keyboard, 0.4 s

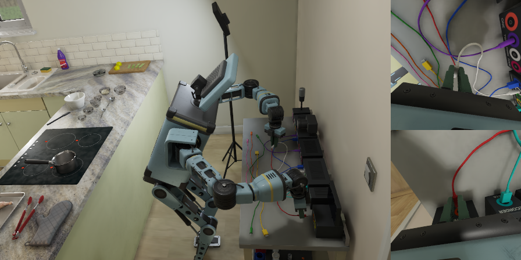R 324 1177 1068, 13 99 -2, 17 0 99, 11. L 305 1156 1587, -5 100 -3, 66 1 -75, 11. Base. Camera 1239, -7 53 84, 99 13 0

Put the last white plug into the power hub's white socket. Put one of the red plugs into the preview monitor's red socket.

R> d10 f13 s1 q1 x10 L> d18 f1 s14 q33 x11
